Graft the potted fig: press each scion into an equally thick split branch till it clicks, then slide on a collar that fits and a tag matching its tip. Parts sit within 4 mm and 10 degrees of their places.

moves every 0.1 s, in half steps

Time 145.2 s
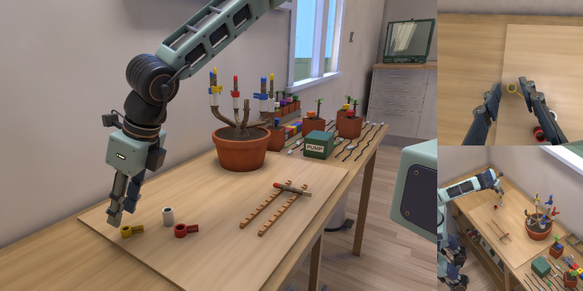C519 R450578370464593513532499595039e545466385

R500540500e494532505
R500536500e498528506
R502528501
R500522500
hold
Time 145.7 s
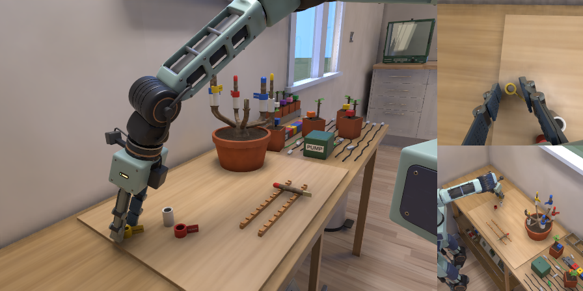C519 R450587370464593513532499595039e543473386

hold
hold
R500500500500500500480
hold
hold
hold
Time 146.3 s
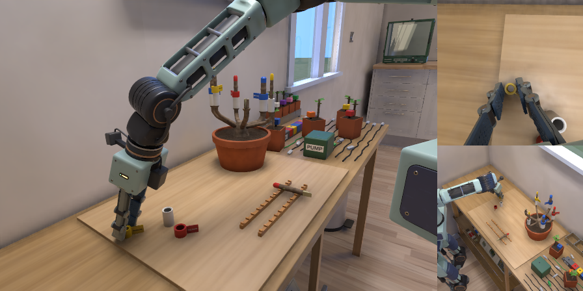C519 R450587370464593513532499595020e543473386

hold
R500500500500500500497
hold
hold
R510472507500502500500
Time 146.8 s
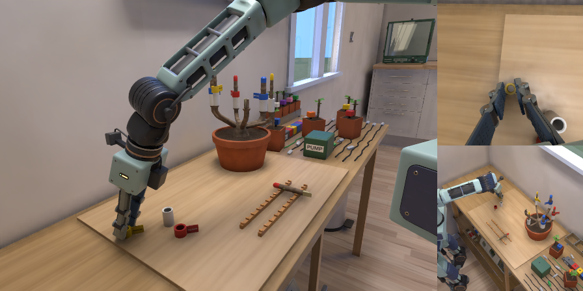C519 R450586370464593513532499595020e543473386

R522442517500506500500
R543432533500512500500
R556438545500516500500
R566444553500518500500e570452513
R569444555498520499500e574452509
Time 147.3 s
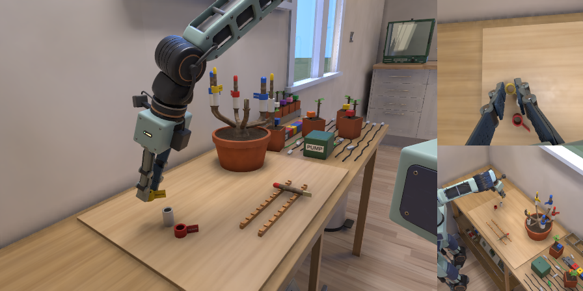C519 R463569381466592518544499590020e557459388

R572444557498522499500e573450503
R572444557500520500500
R572446557500520500500
R570444556498522499500
R570444556500522497500
